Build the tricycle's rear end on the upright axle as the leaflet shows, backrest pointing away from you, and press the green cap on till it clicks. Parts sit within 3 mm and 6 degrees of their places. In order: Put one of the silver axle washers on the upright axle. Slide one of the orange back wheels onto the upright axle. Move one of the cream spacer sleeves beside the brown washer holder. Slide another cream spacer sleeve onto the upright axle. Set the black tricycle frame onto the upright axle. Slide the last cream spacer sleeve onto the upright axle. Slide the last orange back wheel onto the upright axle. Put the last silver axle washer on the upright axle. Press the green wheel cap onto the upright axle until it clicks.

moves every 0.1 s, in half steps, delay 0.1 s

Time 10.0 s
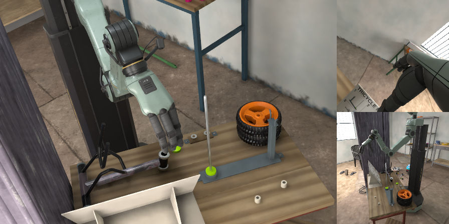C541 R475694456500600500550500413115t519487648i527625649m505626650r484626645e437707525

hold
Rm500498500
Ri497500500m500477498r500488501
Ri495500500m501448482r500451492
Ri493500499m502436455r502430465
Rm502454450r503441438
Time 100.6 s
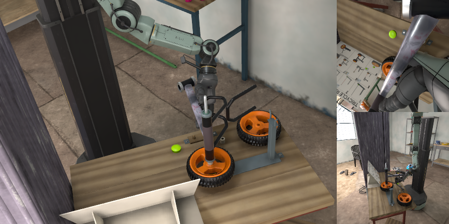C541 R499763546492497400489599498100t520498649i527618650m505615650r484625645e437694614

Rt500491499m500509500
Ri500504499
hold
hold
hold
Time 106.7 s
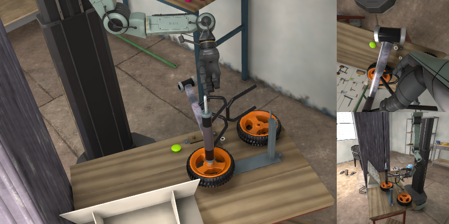C541 R506752566492521403514597520055t520503649i520601650m508553590r486548580e426699619

R499434475523502472500t500511500i500495500
R495426465525502468500t500511500i500496500
R494422455526502466500t500502500i500494500m500500499r500500499
R491420442527502463500t501510499i502485498m500500497r500500497
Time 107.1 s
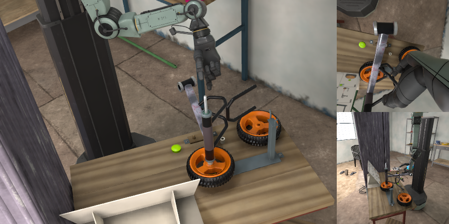C541 R506738561498541409535586538037t519516649i519594650m508552590r486548580e418701616

R487420436525500459500t500501500i500499500m501500500r501500500
R483420433521498457500t500502500i500501500m500500501r500500501
R478424434518498456500i499507501
R478426436515496456500
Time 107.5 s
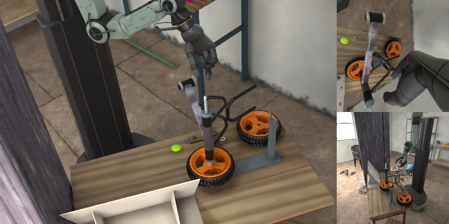C541 R504720548514556419558562553030t520521649i520588650m508552589r487548579e412702612

R477428439512496455500
R475432443511496453500
R475436447511496453500
R477444451511496456500
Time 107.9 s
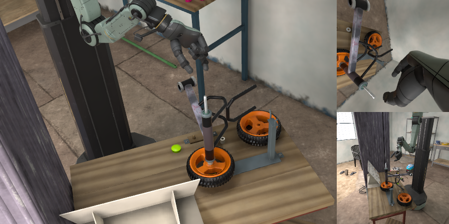C541 R499704536537556426573532561032t519521649i520591650m508552589r486549580e406703609

R480454459509498462500
R485466467509500469500
R492480479506500480500
R497492490
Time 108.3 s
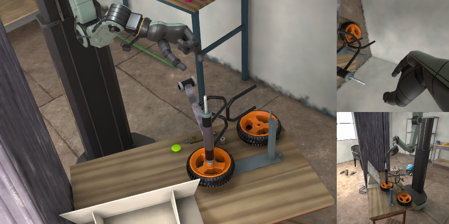C541 R495692527555548431577504564032t519521649i520591650m508552589r486549580e402703607

hold
R502502499500500500500
hold
hold
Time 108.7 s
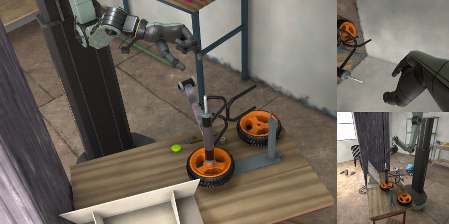C541 R495691526556547432577501564032t519521649i520591650m508552589r486549580e402703606

hold
hold
R500506500
R500516500e500516500
R500526500e502532499
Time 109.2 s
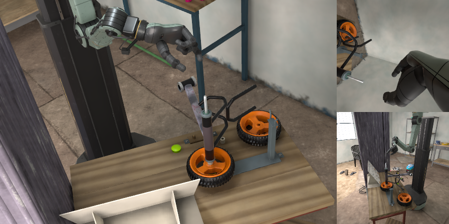C541 R495692526556547432577501564032t519521649i520591650m508552589r486549580e402703607

R500536500e502540499
R500544500e499542503
R500552500e496542505
R500550500e498540504
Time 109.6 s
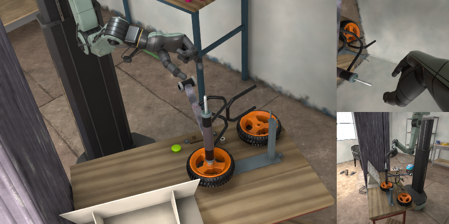C541 R495701526556547432577501564032t519521649i520591650m508552589r486549580e402711607

R500540500e498540501
R500536500e500540500
R500538500e500540500
R500542500e498540501
